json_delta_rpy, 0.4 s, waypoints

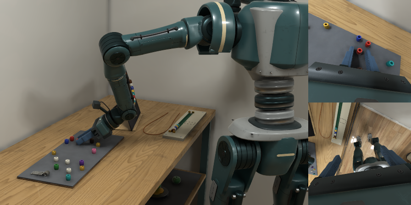R 284 49 361, 0 0 -100, 0 -100 0, 110. L 246 626 23, 20 79 -58, 97 -25 -1, 32. Base. Camera -1216 732 601, 93 -24 -28, -24 -97 4

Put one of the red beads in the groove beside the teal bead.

{"right": {"position": {"x": 0.1, "y": 0.3, "z": -0.1}}, "left": {"position": {"x": -0.4, "y": 0.1, "z": -0.8}, "rotation": {"roll": -0.3, "pitch": 0.5, "yaw": -0.1}, "grip": 0.11}, "base": {"forward": 0.4, "left": -0.1, "turn_left": -0.1}}
